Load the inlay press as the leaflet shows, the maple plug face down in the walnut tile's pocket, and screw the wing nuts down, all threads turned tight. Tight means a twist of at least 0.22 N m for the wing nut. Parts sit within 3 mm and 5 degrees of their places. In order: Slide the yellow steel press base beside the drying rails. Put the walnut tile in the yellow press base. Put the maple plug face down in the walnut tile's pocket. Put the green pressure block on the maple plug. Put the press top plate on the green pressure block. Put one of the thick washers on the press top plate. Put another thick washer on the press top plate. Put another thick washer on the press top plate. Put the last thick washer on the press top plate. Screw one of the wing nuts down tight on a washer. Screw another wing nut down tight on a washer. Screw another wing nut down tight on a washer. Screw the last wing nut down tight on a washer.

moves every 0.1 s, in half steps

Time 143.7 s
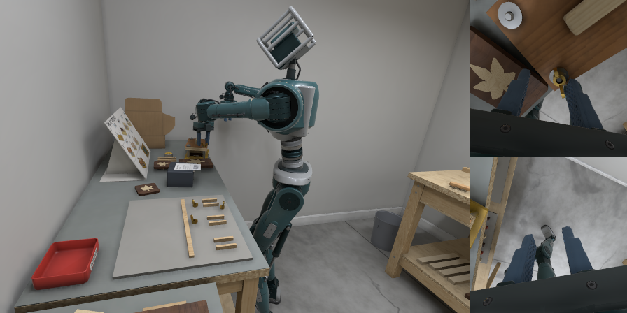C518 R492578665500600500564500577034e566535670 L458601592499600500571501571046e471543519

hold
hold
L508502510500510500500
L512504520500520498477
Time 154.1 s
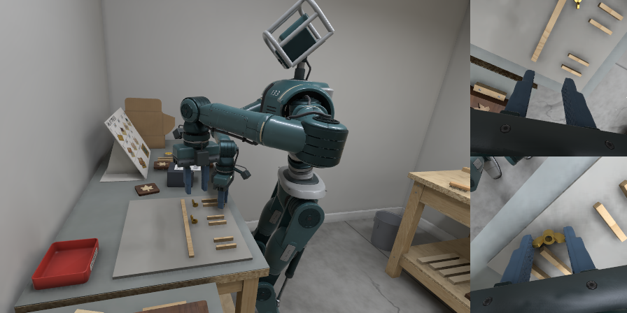C518 R495619460500600499474499403038e486559535 L476578404500600500586500552036e540530368

R500456500
R500452500
R500470500
R500490500
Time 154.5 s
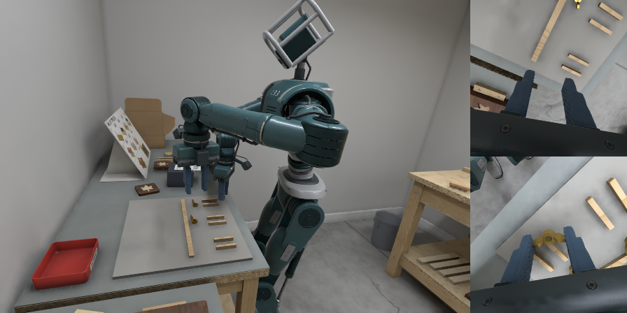C518 R495611460500600499474499403038e485555535 L476578404500600500586500552036e540530368

hold
hold
R488494534502514500500
R477488570502528500500
R465484598500540500500
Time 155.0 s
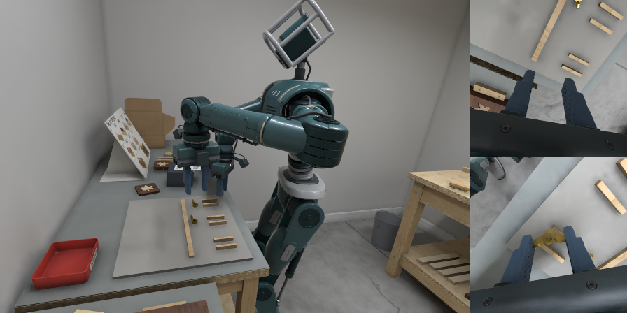C518 R493610465500600500467500406038e483555542 L476578404500600500586500552036e540530368

R463484612500546500500
R461482620500548500500e495502622
R459480622502548500500
R459482622502548498500
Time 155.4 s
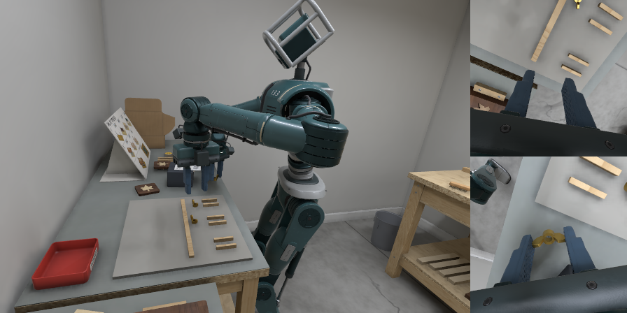C518 R485606490500600499437499422038e481554569 L476578404500600500586500552036e540530368

R459482622502550498500
R459482622500550500500
R459480622500548500500
R459480622502548500500
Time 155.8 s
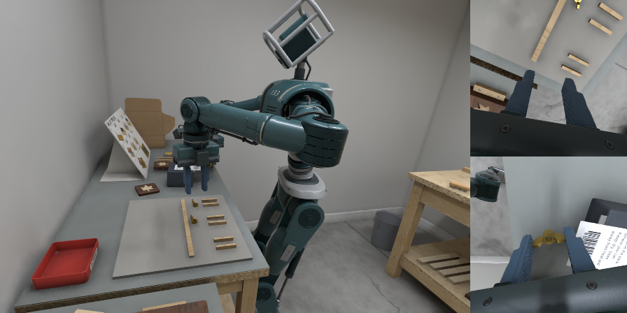C518 R477602516500600499413499450038e489551595 L476578404500600500586500552036e540530368

R459482622502550500500
R461482622502548500500
R461482622502548500500
R459480620502548500500
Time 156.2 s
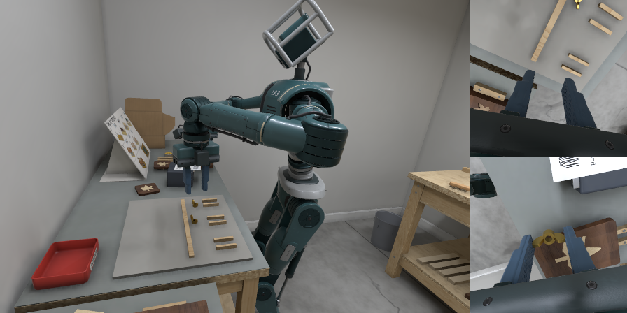C518 R467597547500600499401500490038e502546614 L476578404500600500586500552036e540530368

R459480620500548500500
R459480622500550500500
R459482622502550500500
R459482620502548500500
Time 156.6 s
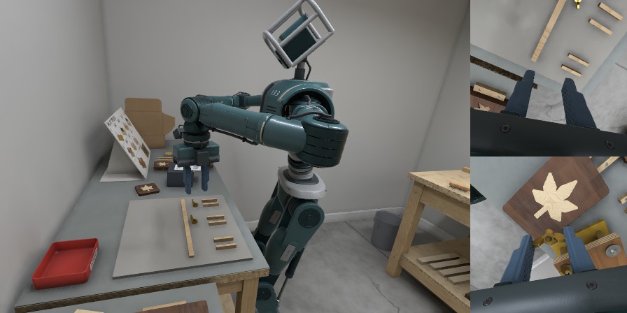C518 R458593573500600499404500527038e514541624 L476578404500600500586500552036e540530368

R461480620502548500500
R459480622502548500500
R459484622502548500500
R457492620502548500500
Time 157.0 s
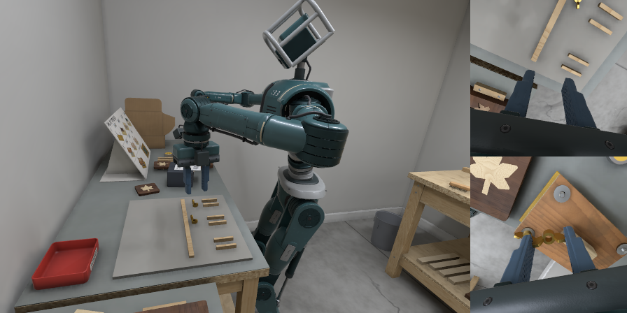C518 R450589600500600499420501560038e520538628 L476578404500600500586500552036e540530368

R457502618502548500500
R457516612502546502500
R457526602502544502500
R461532584502536500500
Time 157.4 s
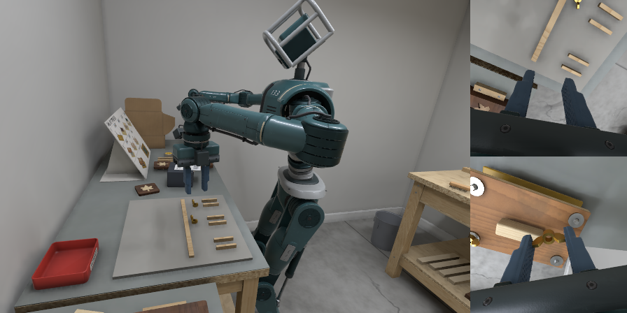C518 R441591625500600499446501584038e516539626 L476578404500600500586500552036e540530368

R467532562502528500500
R480520534502516502500
hold
hold
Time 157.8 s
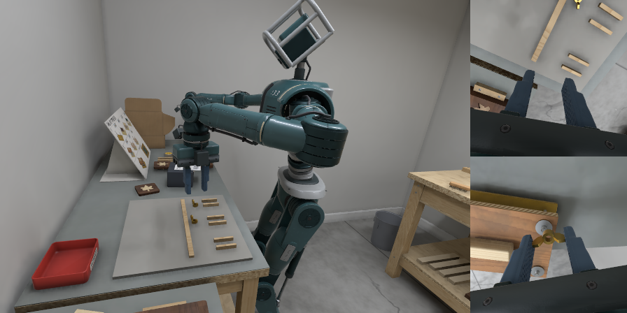C518 R436596634500600500458500591038e511540622 L476578404500600500586500552036e540530368

hold
R500502498
hold
R502506496500502500500
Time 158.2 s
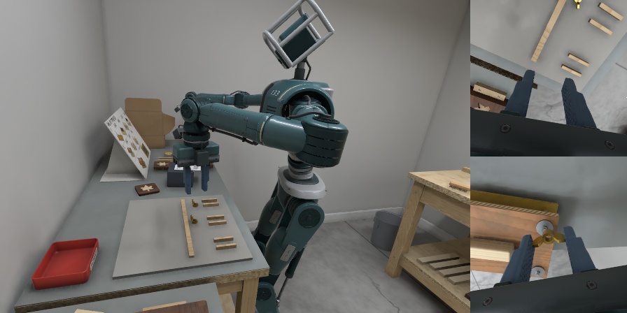C518 R436596633500600500458500591038e511540622 L476578404500600500586500552036e540530368

R504516492498506502500
R504520490496506502500
R502516494498504502500
R500512498
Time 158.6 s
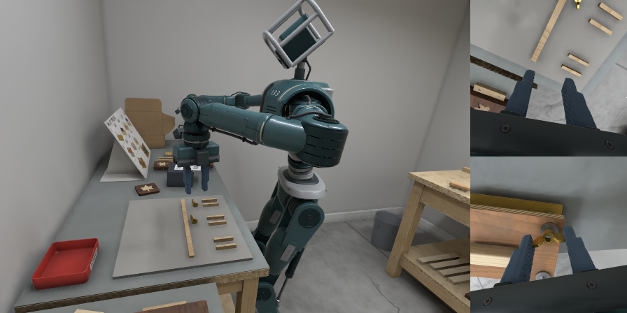C518 R437599632498600498461501592038e513541623 L476578404500600500586500552036e540530368

R500510500
R500510500
R500508500
R500510500500526500500
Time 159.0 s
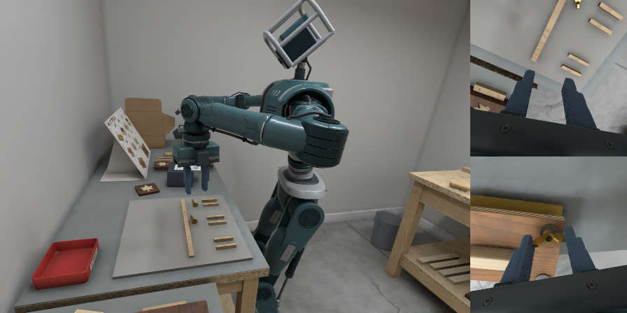C518 R437600632498600499461500592038e513542623 L476578404500600500586500552036e540530368

R500510500500572500500
R502508502502604500500e500496502
R502502500502614500500
R502502500502616500500
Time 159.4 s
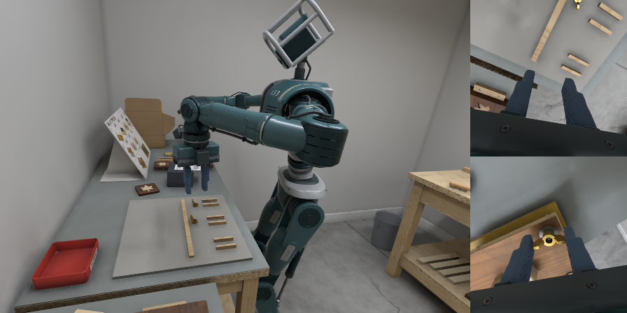C518 R437601632497600500527501596038e513541623 L476578404500600500586500552036e540530368

R502502498502618500500
R502502498502618500500
R502500496502616500500
R502498496502590500500
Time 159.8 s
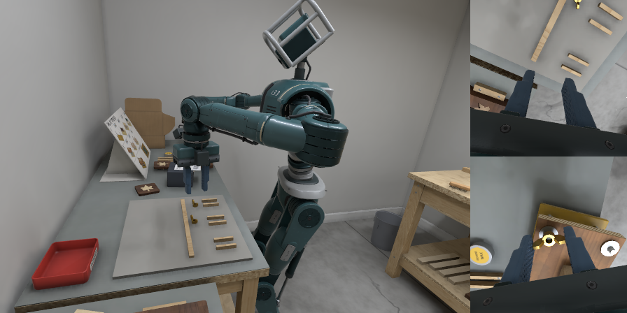C518 R437601633498600502591501541038e513542623 L476578404500600500586500552036e540530368

R500496496500544500500
R500494496
hold
hold
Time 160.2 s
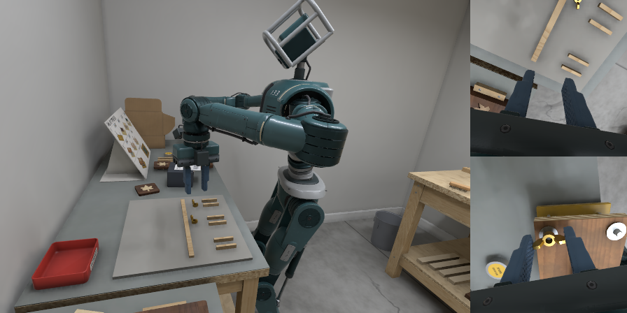C518 R437601633499600503597500522038e513542623 L476578404500600500586500552036e540530368

R500494496498500500510
R500494496498500500508
R500496498
hold
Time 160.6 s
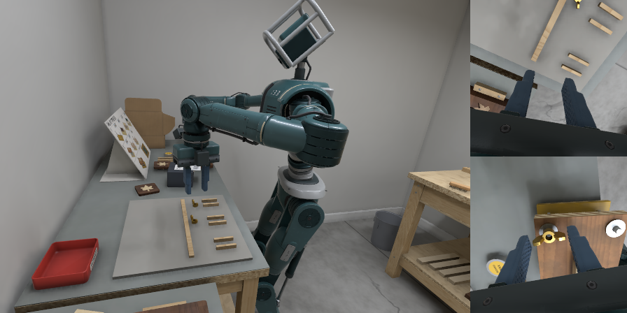C518 R437600632499600502597501522046e513542623 L476578404500600500586500552036e540530368

R496500510
R490500526
R508500536
R542500538
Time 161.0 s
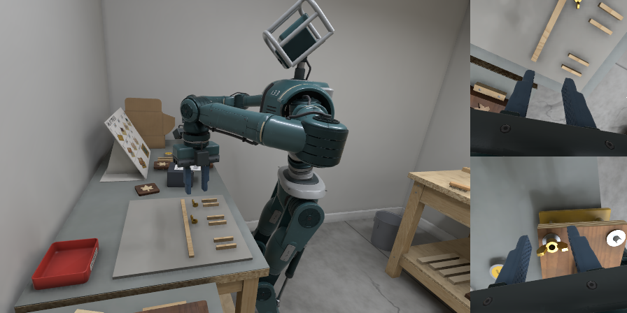C518 R437600637499600502597501522046e512542623 L476578404500600500586500552036e540530368

R564500519
R562500485
R538500454
R507500436
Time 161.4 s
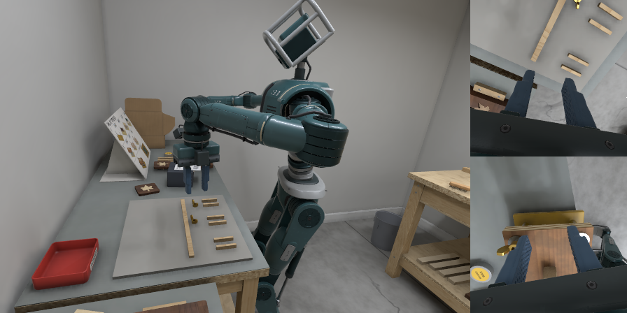C518 R448600637498600502597501522046e525540630 L476578404500600500586500552036e540530368

R479500442500500498500
R454500470
R444502507
R454502542
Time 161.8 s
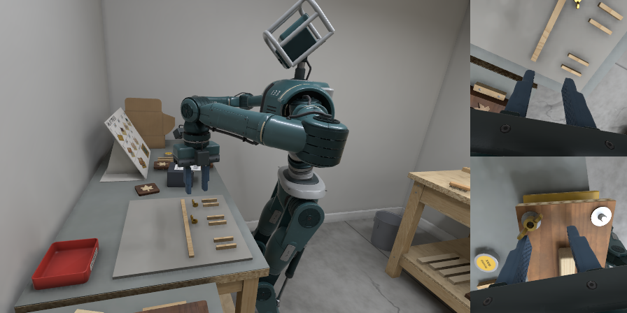C518 R443600628500600502598500522046e517542625 L476578404500600500586500552036e540530368

R487500562
R521500560
R544500534
R556500495
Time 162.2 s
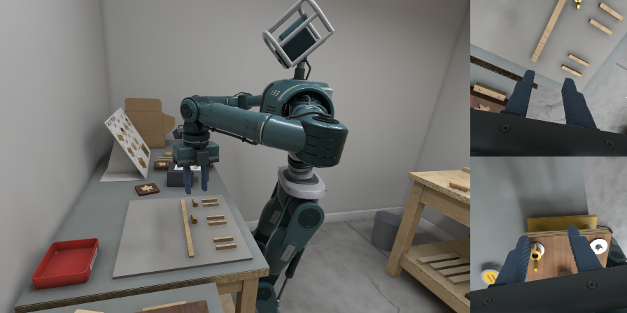C518 R443601639499600502597501522047e518542626 L476578404500600500586500552036e540530368

R546500462
R519500436
R485502438
R456502462
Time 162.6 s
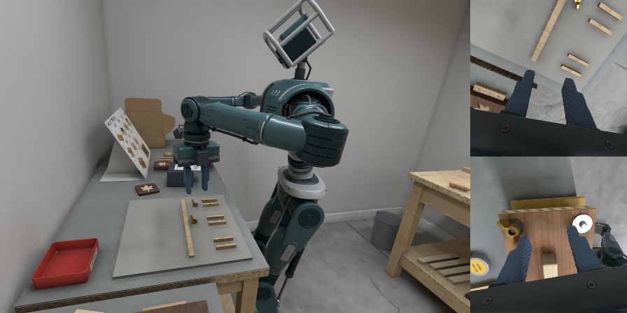C518 R448601629499600503598500522046e523541629 L476578404500600500586500552036e540530368

R446502501
R452500536
R479500558
R513500562
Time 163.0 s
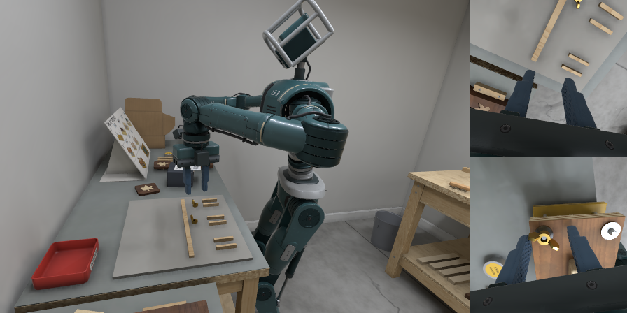C518 R439601635500600502597500522046e514543624 L476578404500600500586500552036e540530368

R540500540
R558500503
R550500465
R525500438
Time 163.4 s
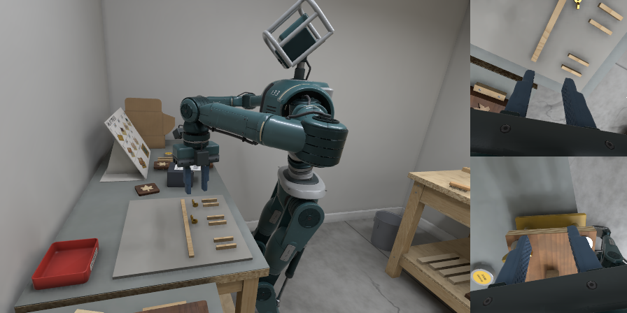C518 R448601637499600503598501522047e524541629 L476578404500600500586500552036e540530368

R491502436e490498496
R460502456
R446500493
R448500529
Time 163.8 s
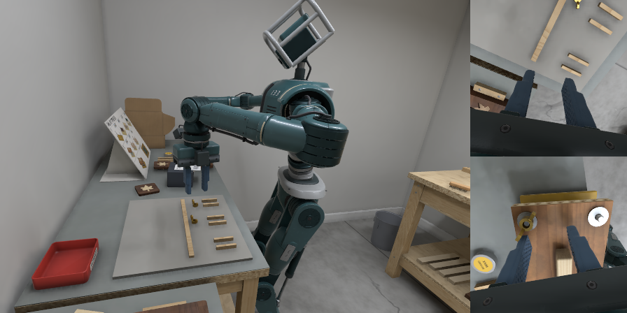C518 R443601628500600503598500522045e518542626 L476578404500600500586500552036e540530368

R473500554
R507500564
R536500546
R556500511
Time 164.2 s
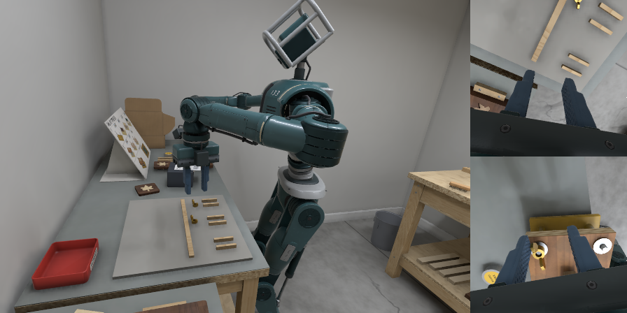C518 R442601639499600502597501522047e517542626 L476578404500600500586500552036e540530368

R552502473
R531502442
R499500436
R465500450
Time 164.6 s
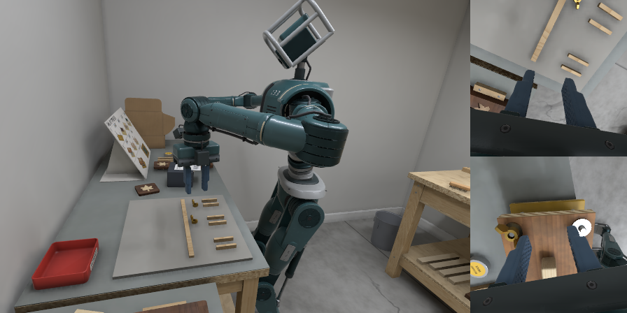C518 R449601632499600502598500522046e524541629 L476578404500600500586500552036e540530368

R452502484
R458502522
R476500538
R490500524
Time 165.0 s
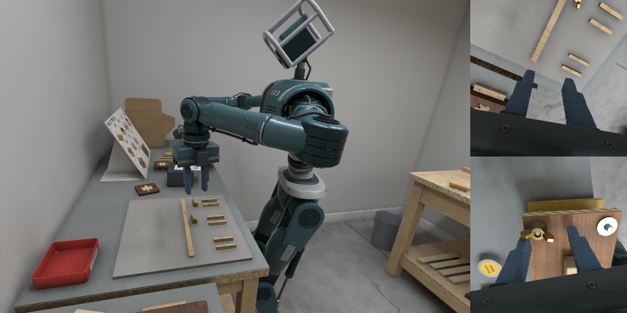C518 R440602632500600502597500522046e516543625 L476578404500600500586500552036e540530368

hold
R500500502
hold
hold
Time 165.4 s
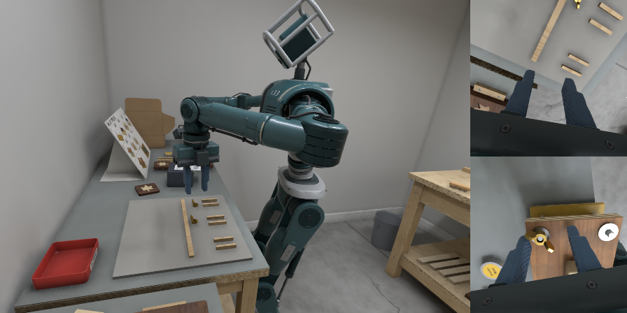C518 R440601633499600502597500522046e515542625 L476578404500600500586500552036e540530368

R490502498498486498500
R482504496496474498477
R484504494496480498500
hold
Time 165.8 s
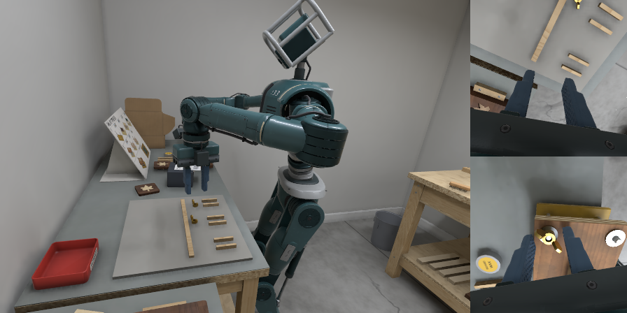C518 R437602632500600500594500535031e512543622 L476578404500600500586500552036e540530368

hold
hold
hold
R500500500500506500500
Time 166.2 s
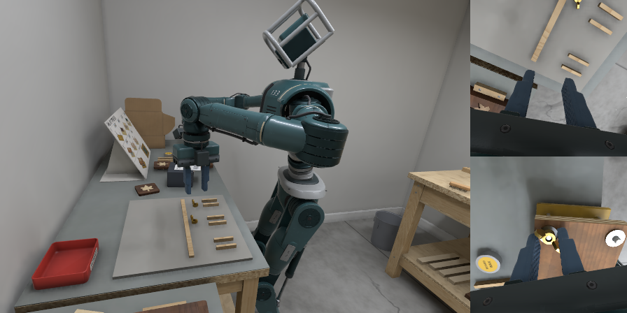C518 R437602632500600500594500535023e512543622 L476578404500600500586500552036e540530368

R500500500500538500500
R500500502502572502500
R500500500502588502500
R500500500500592502497
